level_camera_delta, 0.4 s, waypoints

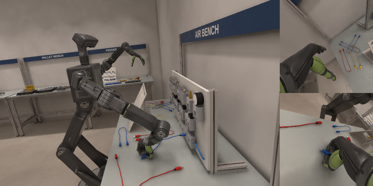R -35 559 768, -8 100 -2, -73 -5 68, 5, tips 17 32 105, 19 59 108, 6 43 74, -10 40 66, -21 39 59. L -35 143 1677, -1 100 -1, -100 -1 -2, 96, tips 15 12 123, 21 -106 124, 4 -106 125, -13 -107 122, -28 -104 102. Base. Camera 554, -3 25 97, 99 11 0

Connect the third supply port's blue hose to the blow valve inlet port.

R498489500500500501495t503520490i504481488m500500497r500500497l500500498 L500500499 B500500500
